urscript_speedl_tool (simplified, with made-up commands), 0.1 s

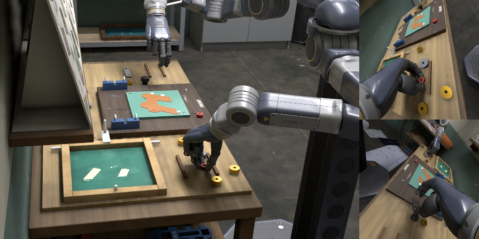R -23 617 1616, 0 100 0, 20 0 -98, 30, tips 15 25 124, 24 70 126, 6 69 125, -10 40 66, -22 39 59. L 96 699 1131, 0 100 -1, 66 0 -75, 10, tips 15 -33 124, 24 -61 125, 6 -57 125, -10 -40 65, -21 -39 59. Base. Camera 727, 2 46 89, 100 -5 0

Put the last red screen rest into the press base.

right: speedl(in_tool([-0.010, -0.002, 0.000, -0.08, -0.04, 0.44]), a=5)
right: rq_move(176)
right: set_thumb([0.000, 0.000, 0.000])
right: set_index([0.000, 0.000, 0.000])
right: set_middle([0.000, 0.000, 0.000])
right: set_ring([0.000, 0.000, 0.000])
right: set_little([0.000, 0.000, 0.000])
left: speedl(in_tool([-0.002, 0.002, -0.078, 0.00, 0.00, 0.00]), a=5)
left: rq_move(255)
left: set_thumb([0.000, 0.000, 0.000])
left: set_index([0.000, 0.000, 0.000])
left: set_middle([0.000, 0.000, 0.000])
left: set_ring([0.000, 0.000, -0.011])
left: set_little([0.002, 0.008, -0.015])
set_base([0.000, 0.000, 0.00])
